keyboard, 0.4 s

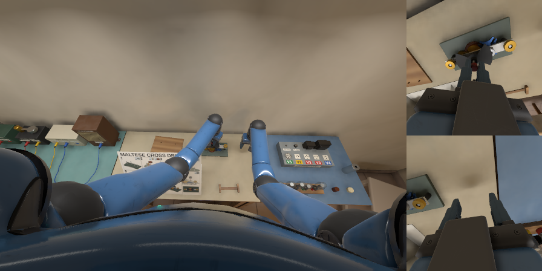R 278 851 426, 0 100 0, 100 0 -8, 60. L 60 827 446, 0 100 0, 85 0 -53, 15. Base. Camera 941, 0 86 51, 100 0 0

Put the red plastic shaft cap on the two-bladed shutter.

L> f6 w2 x15
